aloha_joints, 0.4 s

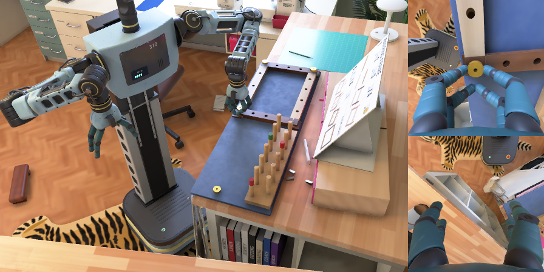R joints 115 69 -86 111 109 -111 -45, 401 -301 1218, 0 0 -100, 0 100 0, 112, tips 19 -66 131, 19 66 131, -19 66 131, -19 -66 131. L joints 43 75 -58 135 -107 89 81, 334 254 971, -1 0 -100, 92 40 -1, 21, tips 18 18 131, 19 -20 131, -19 -7 127, -19 5 127. Torso joints 768. Base. Camera 1314 -574 2049, -61 40 -69, 62 78 -9
[0.757, 1.310, -1.007, 2.360, -1.864, 1.548, 1.409, 0.19, 0.018, 0.018, 0.131, 0.019, -0.020, 0.131, -0.019, -0.007, 0.127, -0.019, 0.005, 0.127, 1.999, 1.201, -1.508, 1.929, 1.894, -1.943, -0.777, 1.00, 0.019, -0.066, 0.131, 0.019, 0.066, 0.131, -0.019, 0.066, 0.131, -0.019, -0.066, 0.131, 0.768, 0.000, 0.000, 0.000]

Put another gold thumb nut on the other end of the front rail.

[0.757, 1.380, -1.044, 2.438, -1.877, 1.506, 0.288, 0.06, 0.018, 0.007, 0.127, 0.019, 0.000, 0.123, -0.019, -0.002, 0.124, -0.019, 0.000, 0.124, 1.999, 1.200, -1.509, 1.927, 1.893, -1.943, -0.777, 1.00, 0.019, -0.066, 0.131, 0.019, 0.066, 0.131, -0.019, 0.066, 0.131, -0.019, -0.066, 0.131, 0.768, 0.000, 0.000, 0.000]
